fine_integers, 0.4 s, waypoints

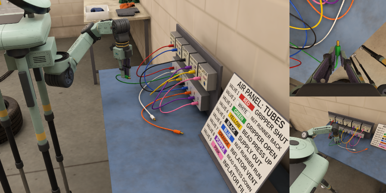R 552 -27 171, 0 -1 -100, -78 -63 1, 14. Base. Camera 431 -1401 800, 14 86 -49, 98 -18 -4
55208,-2738,17086,28260,-13571,30,1391,0,0,0

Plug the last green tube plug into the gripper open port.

55083,6179,20560,29662,-10272,-114,0,19,2,0
